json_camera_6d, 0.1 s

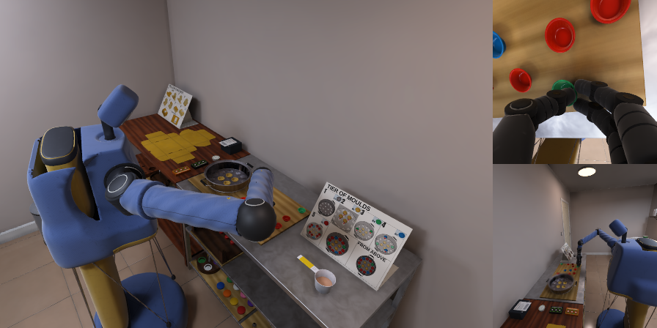R 42 309 1509, -12 71 69, 35 68 -64, 0, tips 0 -10 176, 15 8 177, -15 8 177. Base. Camera 1093, 2 -85 -52
{"arm": {"position": [0.042, 0.309, 1.509], "rotation": [0.928, -0.171, 0.330, 0.353, 0.684, -0.639], "gripper": 0.000, "thumb": [0.000, -0.010, 0.176], "index": [0.015, 0.008, 0.177], "middle": [-0.015, 0.008, 0.177]}, "base": [0.000, 0.000, 0.000]}

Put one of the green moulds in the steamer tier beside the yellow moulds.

{"arm": {"position": [0.042, 0.276, 1.491], "rotation": [0.928, -0.171, 0.330, 0.354, 0.684, -0.638], "gripper": 0.000, "thumb": [0.000, -0.007, 0.175], "index": [0.015, 0.006, 0.176], "middle": [-0.015, 0.006, 0.177]}, "base": [0.000, 0.000, 0.000]}
